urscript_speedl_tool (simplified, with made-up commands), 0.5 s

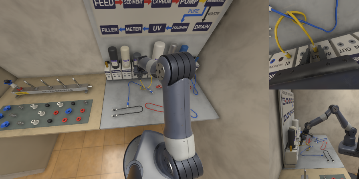R 47 586 577, -4 93 36, -99 0 -11, 28. Base. Head 23 54. Camera 678, 0 81 58, 100 0 0

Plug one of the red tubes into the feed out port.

speedl(in_tool([0.031, -0.112, -0.092, -0.25, 0.00, -0.62]), a=5)
rq_move(185)
set_base([0.000, 0.000, 0.000])
set_head([0.00, 0.00])
